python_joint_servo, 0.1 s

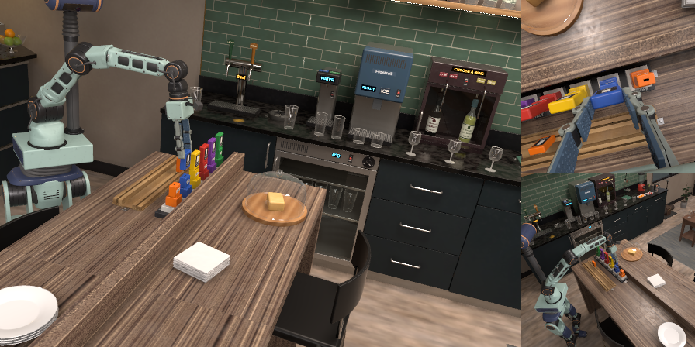R joints -13 42 36 57 -24 77 4, 585 334 217, 14 11 -98, 63 -78 0, 49. Torso joints 451. Base. Camera 2030 -442 842, -73 57 -39, 57 81 12
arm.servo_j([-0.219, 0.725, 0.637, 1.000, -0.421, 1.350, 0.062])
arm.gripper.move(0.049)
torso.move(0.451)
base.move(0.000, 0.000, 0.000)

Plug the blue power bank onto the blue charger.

arm.servo_j([-0.216, 0.722, 0.636, 1.016, -0.422, 1.332, 0.065])
arm.gripper.move(0.040)
